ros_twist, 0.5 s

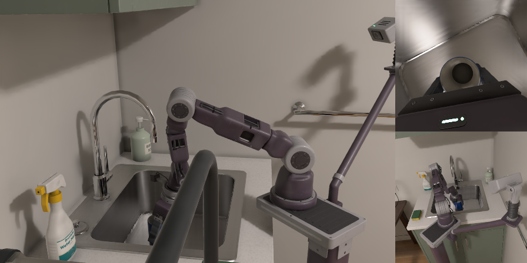R 448 248 797, 29 17 -94, 52 -85 0, 78. Camera -534 775 1520, 78 -54 -32, -58 -82 -2

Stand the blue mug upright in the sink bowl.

twist: {linear: {x: 0.000, y: 0.001, z: -0.008}, angular: {x: 0.00, y: 0.00, z: 0.00}}
gripper: {position: 0.066}
